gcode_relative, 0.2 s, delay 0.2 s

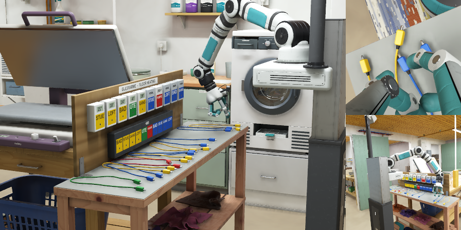R 441 -364 74, -48 -10 -87, 85 20 -49, 39, tips 0 28 100, 19 -6 147, 16 22 108, -16 22 108, -19 -7 147. Base. Camera -346 2206 562, 38 -91 -18, -92 -38 0

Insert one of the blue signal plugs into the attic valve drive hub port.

G91 G1 X0.1 Y-0.7 Z-4.7 A-0.3 B0.5 C-0.3 S38.6
